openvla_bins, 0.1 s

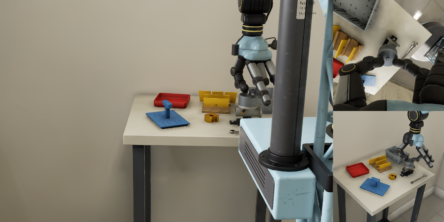R 246 -54 1655, -1 95 31, 47 28 -84, 19, tips 0 -23 158, 30 125 157, 0 20 160, -30 125 157. Camera 1426, 1 -95 -31

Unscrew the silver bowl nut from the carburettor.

128 130 129 128 128 128 33 128 128 128 128 128 128 128 128 128 128 128 128
